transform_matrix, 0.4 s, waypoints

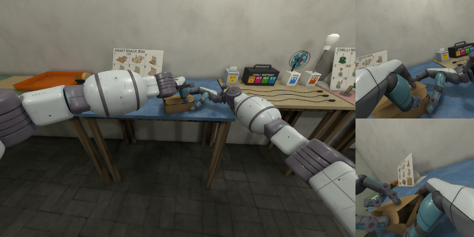R 1000 -101 832, -16 88 -44, 96 24 14, 112, tips 22 -10 152, 30 127 154, 6 117 155. L 947 -79 889, 34 -38 -86, -93 1 -37, 14, tips 21 -34 153, 23 -83 155, 8 -54 93. Base. Head -2 36. Camera 267 -4 1239, 81 -3 -59, -4 -100 0
right matrix: -0.230 0.960 -0.160 1.000 0.398 0.242 0.885 -0.101 0.888 0.140 -0.438 0.832; gripper: 0.112; thumb: 0.022 -0.010 0.152; index: 0.030 0.127 0.154; middle: 0.006 0.117 0.155
left matrix: -0.153 -0.928 0.339 0.947 -0.926 0.014 -0.378 -0.079 0.346 -0.371 -0.862 0.889; gripper: 0.014; thumb: 0.021 -0.034 0.153; index: 0.023 -0.083 0.155; middle: 0.008 -0.054 0.093
base: 0.000 0.000 0.000
head: -0.042 0.628

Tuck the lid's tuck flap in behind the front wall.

right matrix: -0.226 0.961 -0.158 0.999 0.396 0.239 0.887 -0.101 0.890 0.138 -0.434 0.832; gripper: 0.097; thumb: 0.020 0.008 0.155; index: 0.029 0.119 0.157; middle: 0.007 0.105 0.154
left matrix: -0.125 -0.959 0.254 0.955 -0.921 0.017 -0.389 -0.077 0.369 -0.282 -0.886 0.885; gripper: 0.012; thumb: 0.020 -0.036 0.152; index: 0.022 -0.083 0.155; middle: 0.008 -0.054 0.092
base: 0.001 0.000 0.000
head: -0.049 0.629
